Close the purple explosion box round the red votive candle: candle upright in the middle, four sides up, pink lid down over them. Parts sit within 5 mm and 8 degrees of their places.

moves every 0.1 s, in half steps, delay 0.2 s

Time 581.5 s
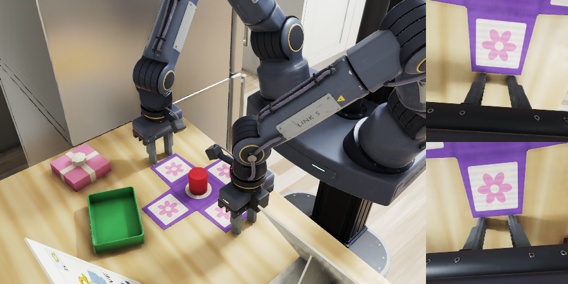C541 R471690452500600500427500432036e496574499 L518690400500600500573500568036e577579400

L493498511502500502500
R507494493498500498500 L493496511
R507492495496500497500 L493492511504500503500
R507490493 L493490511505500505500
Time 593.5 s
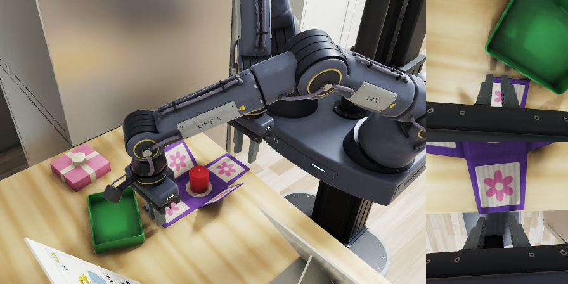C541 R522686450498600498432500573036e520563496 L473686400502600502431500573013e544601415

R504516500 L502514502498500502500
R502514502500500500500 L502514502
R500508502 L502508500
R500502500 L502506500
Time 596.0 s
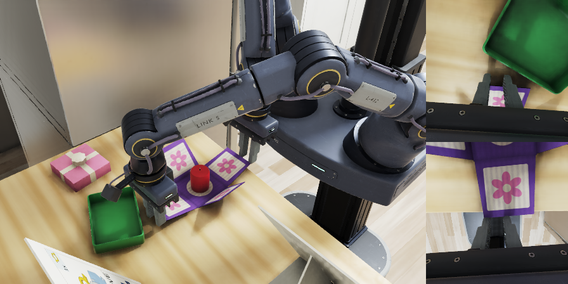C541 R523686448496600497431500572020e522563495 L473686401503600503431500573020e544602415

R495478495493500507500 L509482509507500493500
R493472491489500509500 L511472511509500491500
R488468487489500511500 L516468516511500489500
R484466484489500511500 L520468518512500486500
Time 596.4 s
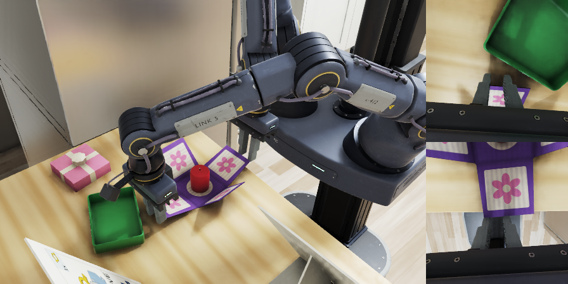C541 R522683447492599493431500572020e523562499 L474682402507600507431500572020e543602415

R479468478488500514500 L525470523512500486500
R475472475486500516500 L528472527511500489500
R472474473484500516500 L530474529507500493500
R472482473484500518500 L532478528
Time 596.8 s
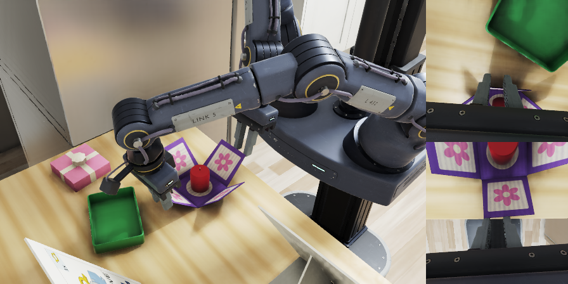C541 R518677444485598485431500572020e525560503 L478677405515598514431500572020e543603414

R472488473482500518500e531496490 L532484528
R472494473482500518500e538496481 L532490528
R474496473484500518500e535498475 L530496529
R477500475489500511500 L527500525
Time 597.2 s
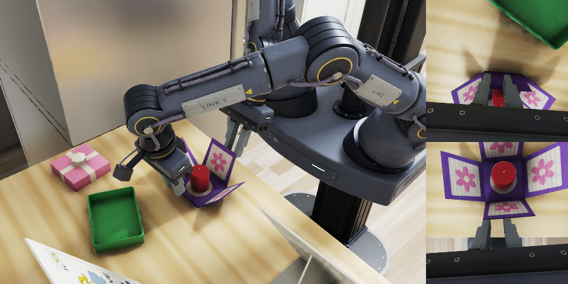C541 R512673438472592473431500572020e529559504 L484673411517597516431500572020e547595415

R479502478495500505500 L525500521
R480502482 L521502520
R486502486 L516502516
R493502493 L511502509
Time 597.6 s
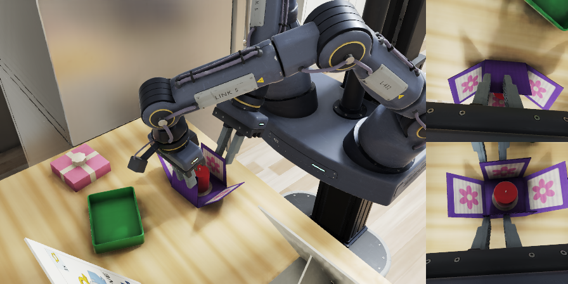C541 R507674433466588468431500572020e534560499 L489673416517597516431500572020e552589417

hold
hold
hold
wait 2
R502498502
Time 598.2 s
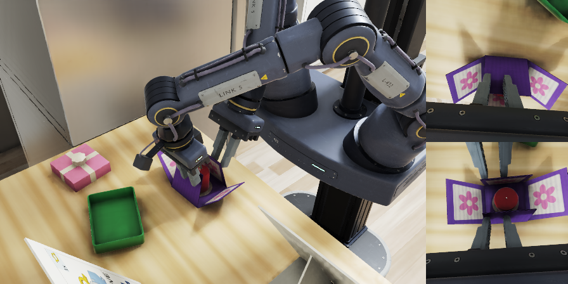C541 R505674431466588467431500572020e533560497 L491674418517597516431500572020e553587417

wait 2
R502500502
hold
R504498503 L500498498
R514496514 L486496488
R528492527 L473494475
R541492539505500495500 L459494463
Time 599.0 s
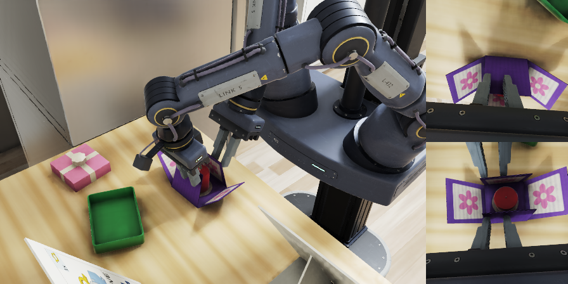C541 R505674432466588468431500572020e533560498 L491674418517597516431500572020e553588417

R550494548511500489500 L452496456
R544492543514500486500 L459494459
R531488534512498486540 L471490465500500502540
R490484535507492491540 L502482466495506511540
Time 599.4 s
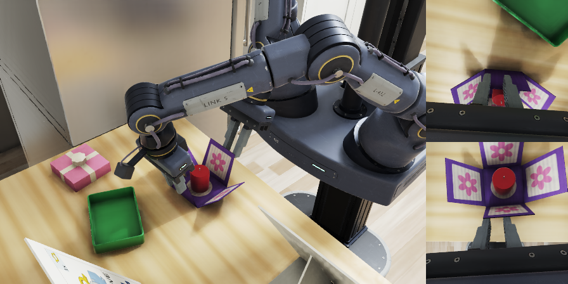C541 R514673440471591472431500572020e532559508 L481673409517597517431500572020e545599415

R449482541502484498540 L533476462491514521540
R423478546500476500540 L550472462489518528540
R415476545498474500540 L552476467489520528540
R406480540496474502526 L554480477489520528540
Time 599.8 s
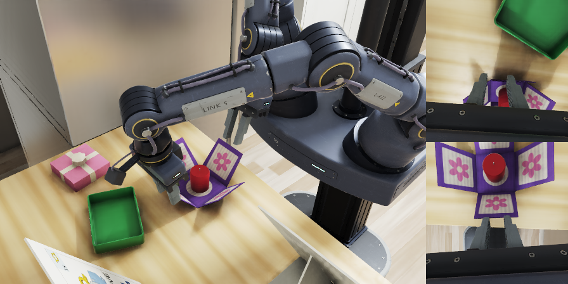C541 R511670447477594474426501568029e526559518 L482669402510599513435497576038e550593413

R403484528497472504500 L557484489489520528500
R399494511498472502500 L563488500490518530500
R396504493498472502500 L564494512489518528500
R395510481499472504500 L565496518489520528500
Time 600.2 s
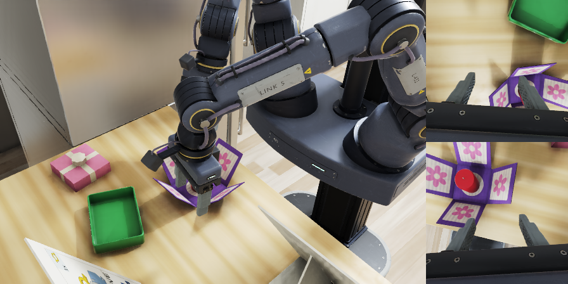C541 R491666455482593468415502552069e522561531 L493665397491599505448491585077e569577410

R396510477499472504500 L563498522489520528500
R398510476496472502500 L560502527489518528500
R400510476496474502500 L552506532489518528500
R400512476496474502500 L541514539489520528500
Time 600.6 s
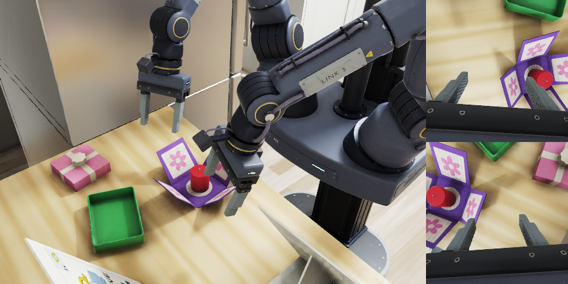C541 R468668452488593464406501534069e513563520 L506665400470595500463489592092e590567411

R396512477496472502500 L536522546489520528500
R399512478496474502500 L524528549489518528500
R403510478496474502500 L517532556489518528500
R415508480496478502500 L516534561489520528500
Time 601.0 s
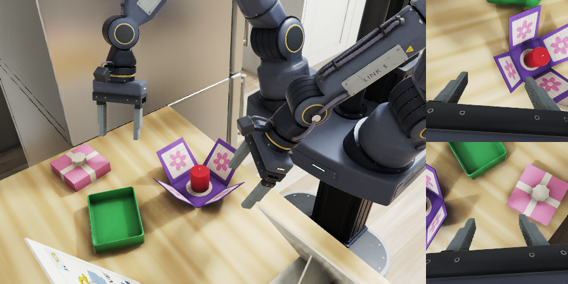C541 R446670447496591460401501514069e498571511 L516668408451587498479491597092e602563414

R432508484498482502500 L516534561491520527500
R461504491 L515532557491518527500
L514528549491516525500
R502496500498500502500 L510514529494510515500
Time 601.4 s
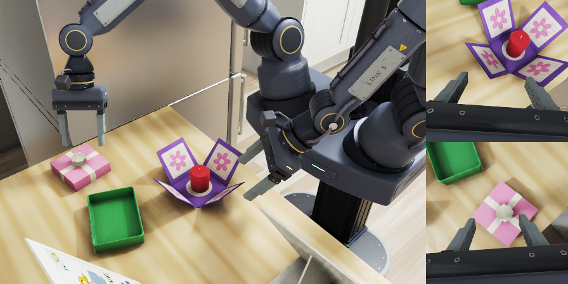C541 R427673443502591458400501497069e484583506 L519675420434575500495495600092e594562423

hold
hold
hold
hold
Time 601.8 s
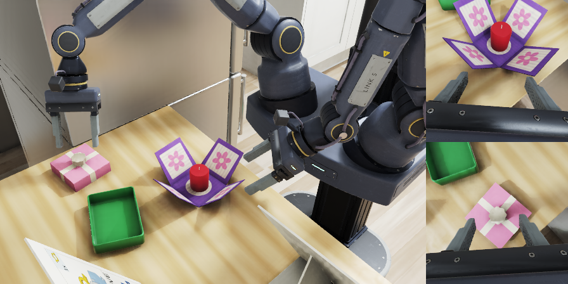C541 R425673442502590457400500496069e483584505 L521679427426567502502500600092e584564427

R503514492
R504532483
R504538481
R504530485
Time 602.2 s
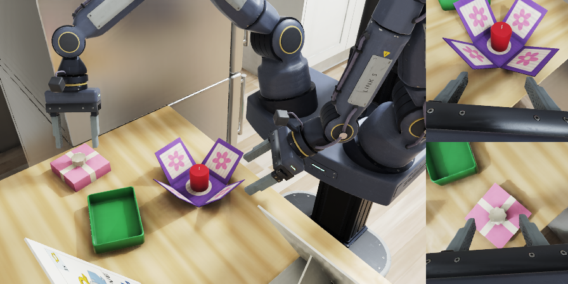C541 R425675441502590457400500496069e482586504 L521679427426567502503500600092e584564427

R505518491
hold
hold
R502498500500500500460
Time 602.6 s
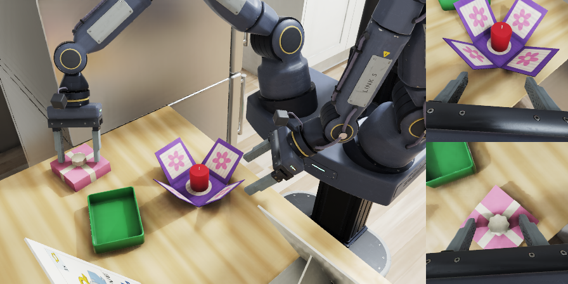C541 R426681438502590457400500496069e480588502 L521679427426567502502500600092e584564427

R502498500500500500460
R502498502500500500460
hold
R502496500500500500466
R502498500
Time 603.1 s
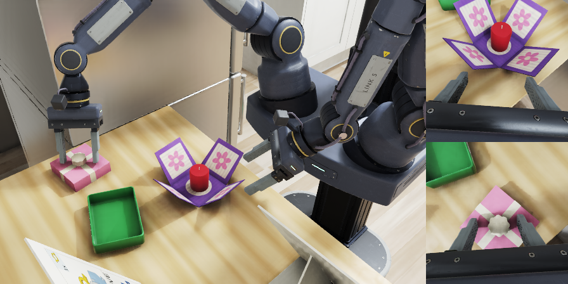C541 R426681438502590457400500496056e480588502 L521679427426567502503500600092e584564427

hold
hold
hold
hold
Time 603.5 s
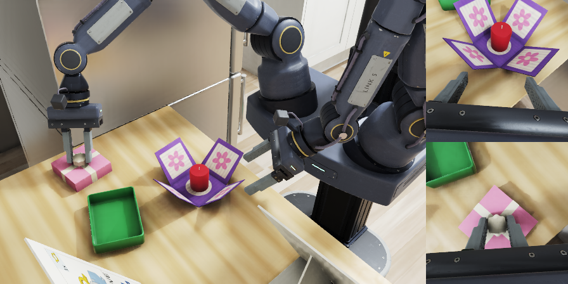C541 R426681438502590457400500496031e480588502 L521679427426567502503500600092e584564427

R502492500500500498500
R506462499500500488500
R516432498501500476500
R541426491500500466500e507496491
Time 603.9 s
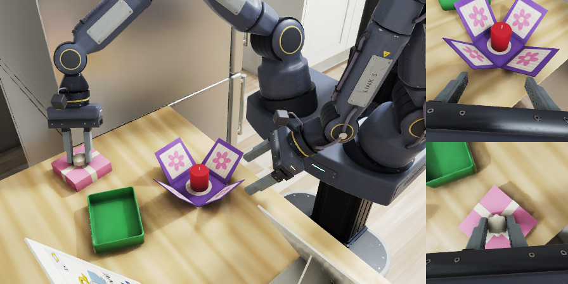C541 R426681438503590457400501496030e480588502 L521679427426567502503500600092e584564427

R566442482500502464500
R589454473499502462500
R601464469499500462500
R605470469499500462500
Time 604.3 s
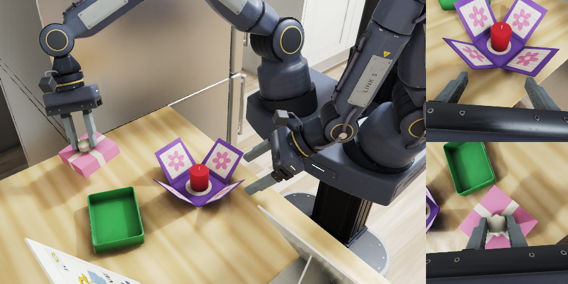C541 R436666436524587457403526498030e483586501 L521679427426567502502500600092e584564427

R605472471499500462500
R594484476500500468500 L494502503500498500500
R576500482499500476500 L487504506500496500500
R555522489500500486500 L483504508500496500500
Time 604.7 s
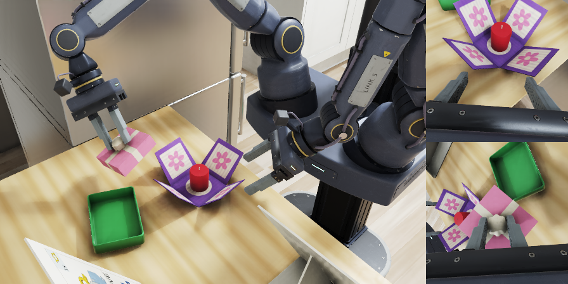C541 R458660429547577457414551498030e485583501 L521679427426567502502500600092e583564428

R534532498 L485504506500496500500
R518522500 L492504503
R506508501
hold
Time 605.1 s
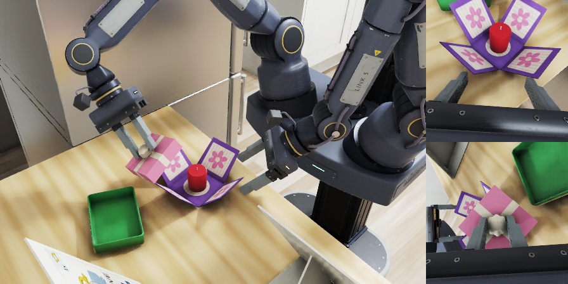C541 R468665427554573457419559498030e485584501 L517680428426567500499500600092e579565431

hold
L511502509
R502498498500498500500 L518506516500498500500
R505500489502486498500 L512504517500492502500
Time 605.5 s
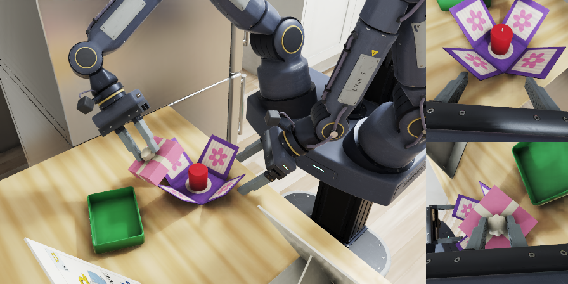C541 R468666427554573457419559498030e484584501 L517681428426567500499500600092e579565431

R506500483502474498500 L500500514500484502500
R504500487502480500500 L494498513500480500500
R503498496 L496498515500482500500
L499498510498488500500
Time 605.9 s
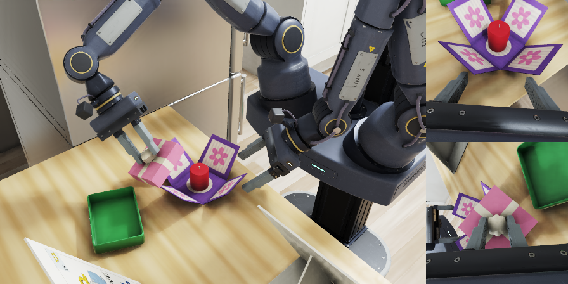C541 R468666425559572463420560490030e483587497 L518681431426567495493499600092e577566437

hold
L502500500500500500500
L502500500
hold
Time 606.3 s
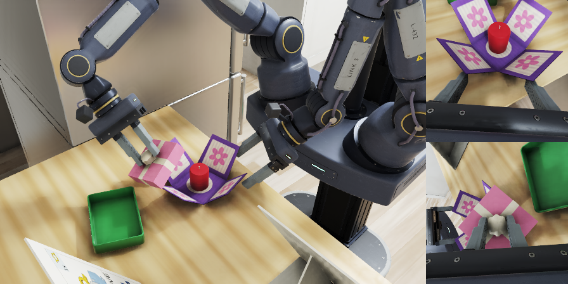C541 R469666425560573465421560488030e482588496 L517681433427567488484500599092e576566445

L500498500
R510500499502498500500 L492496501
R518500498504498500500 L484492500500498500496
R522496499502498502500 L486492500
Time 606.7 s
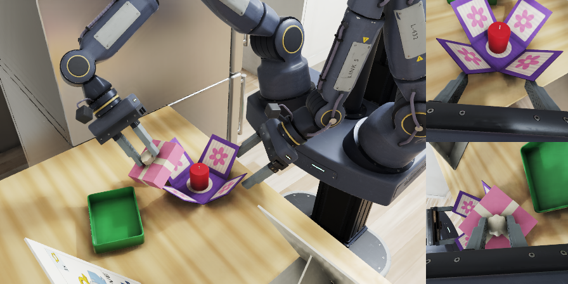C541 R468666425559573465421560488030e482588496 L517681433427567489485500599092e576566445

R521490503499500504500 L494492501500500500489
R523488503497500508500 L496492500
R527486503497500510500 L496490499500500500481
R531484504498500512500 L494490499
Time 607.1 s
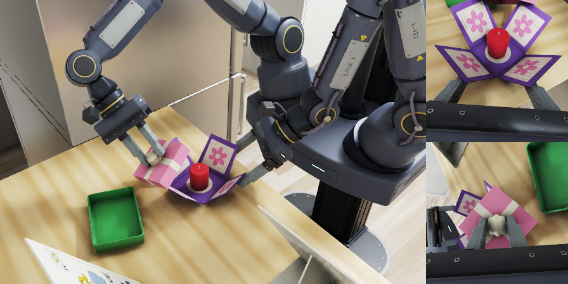C541 R472665425558574466420558488030e485584497 L514680433427567488484500599087e578565445

R531484506498500514500 L492490499500500502491
R533486508496500517500 L492492499
R535486508496500517500 L494492499500500500490
R537486507496500519500 L492492499
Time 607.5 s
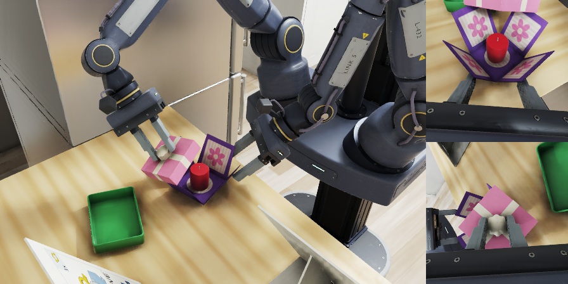C541 R478663426552578465415551487030e490579500 L513678433427567488484500599064e579565445

R535490508496500519500 L492494497500500500492
R533492508496498517500 L492496497
R533492506498498514500 L492496499500500500492
R531494506498500514500 L492496499
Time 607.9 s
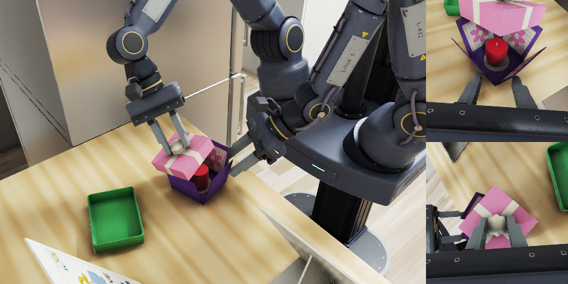C541 R486660427540584462408537486030e499571507 L510677432427567488484500599046e579564445

R531496504498500514500 L492496499500500502494
R525498505499500510500 L494498499
R521498503499500506500 L494500499500500500500
R512498502
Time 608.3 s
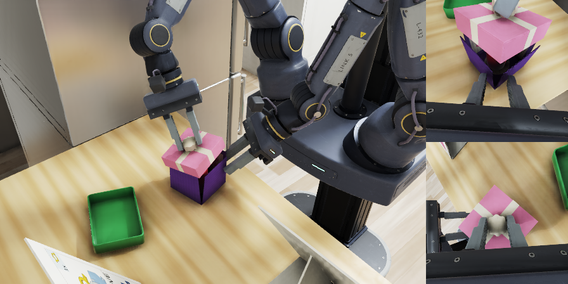C541 R491659428532586461405528484030e504568510 L508677432427567488484500599032e579564444

R506498501500500502500
hold
hold
R502498500498502502500 L498498500500504500500
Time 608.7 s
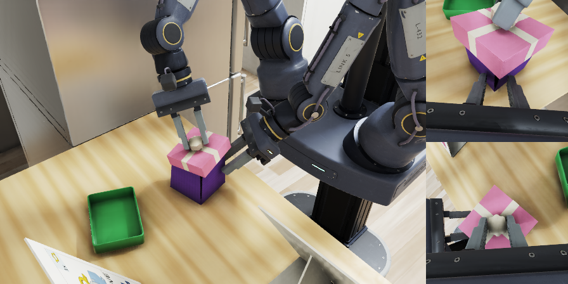C541 R493659429529587461404525484030e506567512 L507677432427567488484500599032e579565444

R500498500497504508500 L496498499500506500500
R502502502498504514500
R506504501498502516500
R508506501496500519500
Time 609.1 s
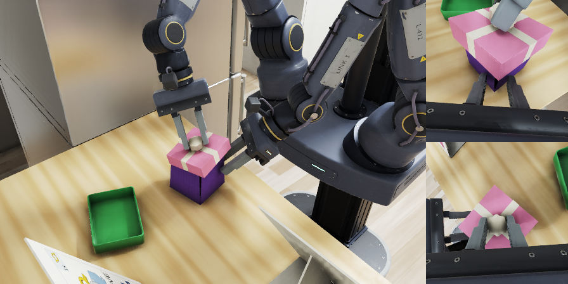C541 R493659429526588459404522486030e506566512 L507677432427567490486500599032e578565442

R510508501497500523500
R508510501499500520500
R504512501500500514500 L504498500
R500512500499500508500 L512500500
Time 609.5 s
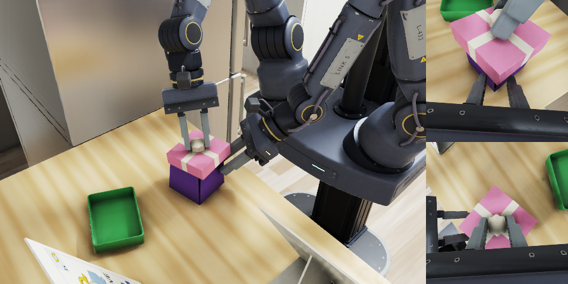C541 R494661429513589457401508486030e510564514 L507677432427567490487500599032e578565442

R498512500 L521500503
R498512500 L527500505
R498512500 L531498504
R500510500 L533492504
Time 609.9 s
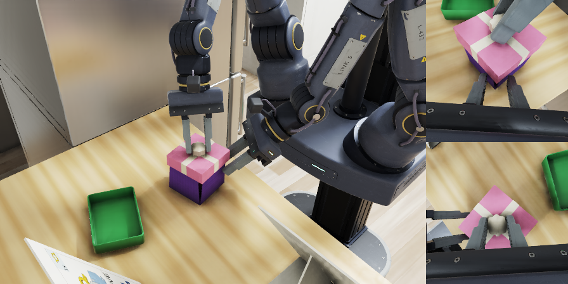C541 R494664429507590457401501486030e511564513 L509677432426567490487500599032e579564442

R502506502 L533486504
R502504502 L533486504
R502506502 L529486504
L519492504
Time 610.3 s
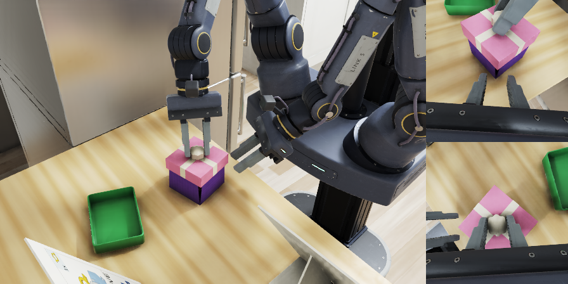C541 R494666429507590457401501486030e510565512 L515675433426567490487500599032e584562442

hold
hold
L500498500
hold
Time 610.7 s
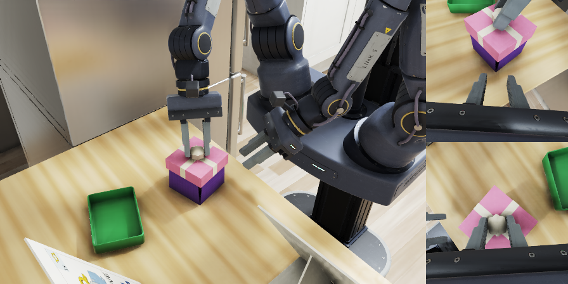C541 R494666429506590457401500486030e510565512 L519674433426567490487500599032e589561442

R502502502
R502498502500500500525
hold
hold
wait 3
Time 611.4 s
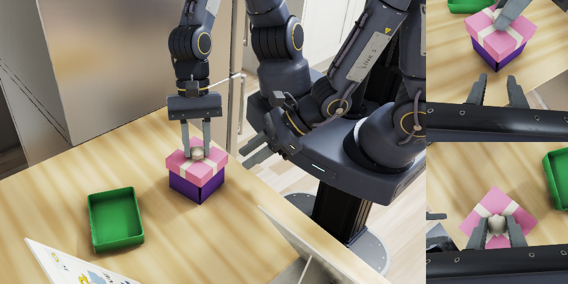C541 R494666429506590457401500486030e510565512 L519674433427567490487500599032e589561442

hold
hold
R502494502 L504496501
R500470512 L518474502
R499444524 L533452504
